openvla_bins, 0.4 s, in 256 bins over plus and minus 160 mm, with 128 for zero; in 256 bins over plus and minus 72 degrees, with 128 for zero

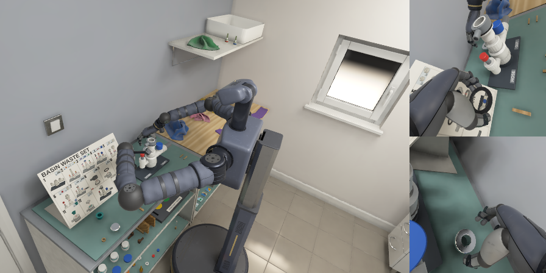R -379 47 1673, -14 81 57, -98 -4 -19, 73, tips 15 3 124, 24 91 125, 6 91 125, -10 40 66, -22 39 60. L -391 158 1343, -15 81 57, 16 58 -80, 52, tips 15 -13 124, 24 -80 125, 6 -80 125, -10 -41 59, -22 -40 54. Base. Camera 1131, 14 -81 -57

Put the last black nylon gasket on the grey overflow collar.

128 128 128 128 128 128 195 128 128 128 128 128 128 128 128 128 128 128 128 128 128 128 148 51 160 130 113 117 100 128 128 128 128 128 128 128 128 128 128 128 128 128 128 128 128 128 128
